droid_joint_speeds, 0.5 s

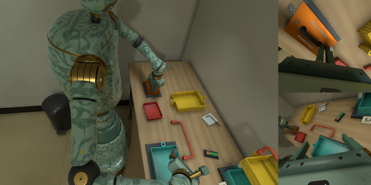R joints 4 63 0 87 -89 77 -73, 449 -417 176, 42 68 -61, 68 -68 -29, 110. L joints 46 33 -71 108 85 -111 -33, 371 125 49, 0 -1 -100, 68 -73 1, 7. Torso joints 389. Base. Camera 204 -670 861, 5 68 -73, 100 -1 7

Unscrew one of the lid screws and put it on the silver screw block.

[0.01, 0.00, -0.01, -0.01, 0.00, 0.00, 0.00, 0.00, -0.06, -0.02, 0.08, -0.01, -0.01, -0.06, 2.21, 1.00, 0.000, 0.000, 0.000, 0.000]
